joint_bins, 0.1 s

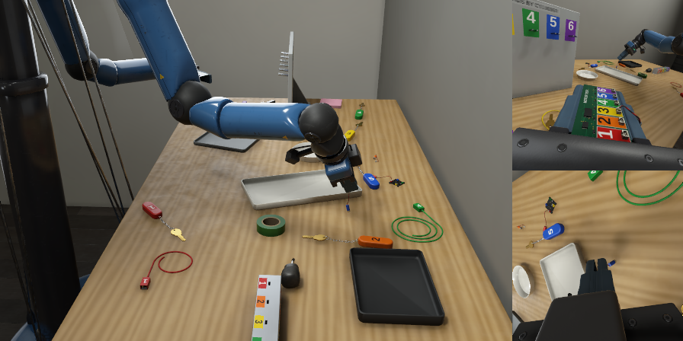R joints 79 21 79 36 -94 -27, 306 -677 80, 59 5 -81, -58 -67 -47, 3. L joints 7 9 75 89 -97 84, 479 40 142, 0 -100 0, -100 0 0, 37. Torso joints 705. Base. Camera -595 -1314 617, 63 65 -42, 72 -70 -1

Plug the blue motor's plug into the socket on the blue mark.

128 128 128 128 128 128 0 128 128 128 128 128 128 70 128 128 128 128
